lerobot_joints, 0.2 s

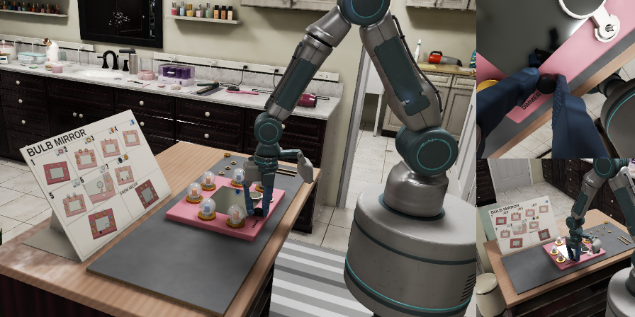R joints -42 27 128 0 26 -102, 336 272 51, -1 -2 -100, -59 -81 2, 25. Torso joints 199. Base. Camera -321 1061 609, 65 -67 -37, -70 -71 6
{"j1.pos": -41.8, "j2.pos": 27.2, "j3.pos": 128.2, "j4.pos": -0.3, "j5.pos": 25.6, "j6.pos": -101.7, "grip.pos": 28, "t1.pos": 199.5, "forward.pos": 0.0, "left.pos": 0.0, "turn_left.pos": 0.0}

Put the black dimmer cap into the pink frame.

{"j1.pos": -41.8, "j2.pos": 27.4, "j3.pos": 128.0, "j4.pos": -0.4, "j5.pos": 25.8, "j6.pos": -101.7, "grip.pos": 41, "t1.pos": 199.5, "forward.pos": 0.1, "left.pos": 0.2, "turn_left.pos": 0.0}
